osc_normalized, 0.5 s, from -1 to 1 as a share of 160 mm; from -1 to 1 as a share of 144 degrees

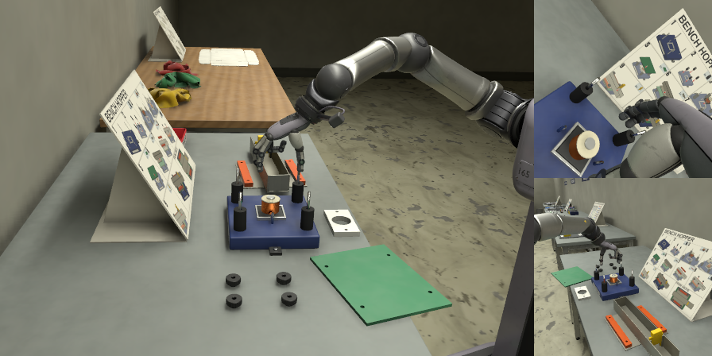R 655 -174 139, 0 -1 -100, 94 -35 1, 70, tips 12 -2 105, 20 81 105, 6 81 105, -9 34 55. Base. Camera 1088 725 522, -38 -84 -38, -92 40 4

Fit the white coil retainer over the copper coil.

[-0.618, 0.191, -0.133, 0.003, 0.000, 0.012, -0.74, 0.000, 0.000, 0.000, 0.000, 0.000, 0.000, 0.000, 0.000, 0.000, 0.000, 0.000, 0.000, 0.000, 0.000, 0.000]
